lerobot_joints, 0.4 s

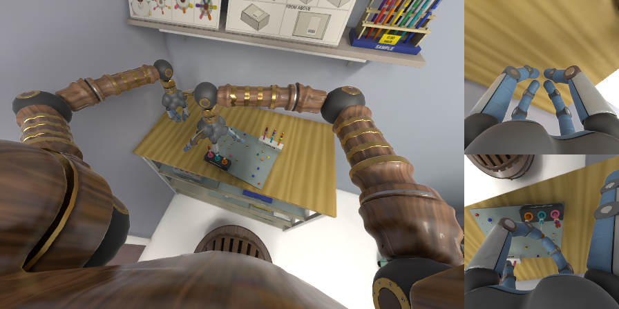R joints 4 83 -92 102 83 -90 75, 517 181 1012, 0 -1 -100, 93 38 0, 6, tips 0 -13 163, 138 0 165, 0 13 163, -132 0 169. L joints 61 84 -98 89 84 -81 101, 715 445 961, 0 0 -100, -32 -95 0, 19, tips 0 20 179, 20 0 179, 0 -19 179, -19 0 179. Torso joints 387. Base. Camera 106 19 1618, 53 10 -84, 19 -98 0
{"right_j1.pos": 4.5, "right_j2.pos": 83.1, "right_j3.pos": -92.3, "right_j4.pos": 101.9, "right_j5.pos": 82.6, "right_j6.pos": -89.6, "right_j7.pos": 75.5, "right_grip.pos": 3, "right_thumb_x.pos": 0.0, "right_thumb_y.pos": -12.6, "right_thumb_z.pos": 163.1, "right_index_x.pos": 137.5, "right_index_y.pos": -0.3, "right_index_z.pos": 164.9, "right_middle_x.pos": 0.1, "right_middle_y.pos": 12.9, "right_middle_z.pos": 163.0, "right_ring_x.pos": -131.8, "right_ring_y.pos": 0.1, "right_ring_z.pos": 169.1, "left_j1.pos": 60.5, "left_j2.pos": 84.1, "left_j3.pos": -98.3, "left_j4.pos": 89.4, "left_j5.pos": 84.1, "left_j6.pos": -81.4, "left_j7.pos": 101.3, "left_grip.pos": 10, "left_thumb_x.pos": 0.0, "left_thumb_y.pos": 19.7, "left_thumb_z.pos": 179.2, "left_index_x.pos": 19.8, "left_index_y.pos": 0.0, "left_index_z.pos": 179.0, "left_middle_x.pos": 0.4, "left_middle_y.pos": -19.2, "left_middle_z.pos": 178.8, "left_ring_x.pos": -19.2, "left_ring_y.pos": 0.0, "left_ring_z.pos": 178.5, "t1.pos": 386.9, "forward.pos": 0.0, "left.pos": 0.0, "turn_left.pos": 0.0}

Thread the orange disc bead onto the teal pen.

{"right_j1.pos": 5.0, "right_j2.pos": 82.3, "right_j3.pos": -92.8, "right_j4.pos": 102.4, "right_j5.pos": 81.3, "right_j6.pos": -88.7, "right_j7.pos": 75.6, "right_grip.pos": 0, "right_thumb_x.pos": 0.0, "right_thumb_y.pos": -10.4, "right_thumb_z.pos": 161.7, "right_index_x.pos": 138.3, "right_index_y.pos": -0.3, "right_index_z.pos": 164.6, "right_middle_x.pos": 0.0, "right_middle_y.pos": 9.1, "right_middle_z.pos": 160.2, "right_ring_x.pos": -137.2, "right_ring_y.pos": 0.1, "right_ring_z.pos": 164.7, "left_j1.pos": 60.6, "left_j2.pos": 84.1, "left_j3.pos": -98.3, "left_j4.pos": 89.3, "left_j5.pos": 84.1, "left_j6.pos": -81.4, "left_j7.pos": 101.2, "left_grip.pos": 10, "left_thumb_x.pos": 0.0, "left_thumb_y.pos": 19.7, "left_thumb_z.pos": 179.2, "left_index_x.pos": 19.7, "left_index_y.pos": 0.0, "left_index_z.pos": 179.0, "left_middle_x.pos": 0.4, "left_middle_y.pos": -19.3, "left_middle_z.pos": 178.9, "left_ring_x.pos": -19.5, "left_ring_y.pos": 0.0, "left_ring_z.pos": 178.7, "t1.pos": 386.8, "forward.pos": 0.0, "left.pos": 0.0, "turn_left.pos": 0.0}
